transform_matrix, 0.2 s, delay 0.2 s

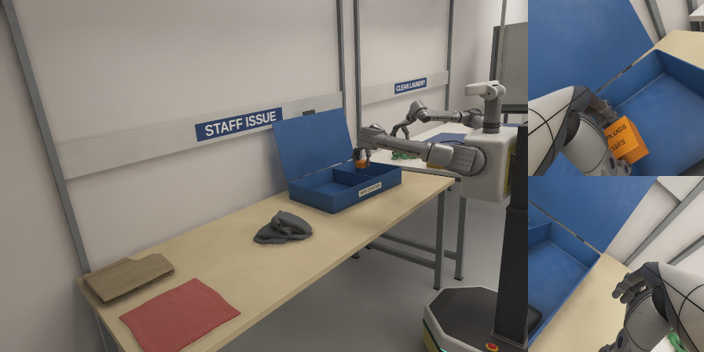R 634 -308 1048, 0 0 -100, 100 -9 0, 73, tips 11 7 134, 25 95 136, 7 96 135, -11 96 131. L 726 -36 962, 0 1 -100, -100 9 1, 45, tips 13 -18 134, 25 -78 136, 7 -79 135, -11 -79 131. Base. Camera -420 1690 1549, 74 -61 -29, -66 -75 -11
right matrix: 0.089 0.996 0.003 0.634 0.996 -0.089 0.003 -0.308 0.003 0.003 -1.000 1.048; gripper: 0.073; thumb: 0.011 0.007 0.134; index: 0.025 0.095 0.136; middle: 0.007 0.096 0.135; ring: -0.011 0.096 0.131
left matrix: -0.093 -0.996 -0.004 0.726 -0.996 0.093 0.008 -0.036 -0.007 0.005 -1.000 0.962; gripper: 0.045; thumb: 0.013 -0.018 0.134; index: 0.025 -0.078 0.136; middle: 0.007 -0.079 0.135; ring: -0.011 -0.079 0.131
base: 0.000 0.000 0.000

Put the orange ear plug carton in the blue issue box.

right matrix: 0.090 0.996 0.002 0.632 0.996 -0.090 0.000 -0.326 0.000 0.002 -1.000 1.052; thumb: 0.012 0.007 0.134; middle: 0.007 0.095 0.135; ring: -0.011 0.095 0.131
left matrix: -0.093 -0.996 0.001 0.727 -0.996 0.093 0.002 -0.061 -0.002 -0.001 -1.000 0.933; gripper: 0.030; thumb: 0.015 -0.034 0.132; index: 0.025 -0.070 0.134; middle: 0.006 -0.074 0.134; ring: -0.011 -0.076 0.131
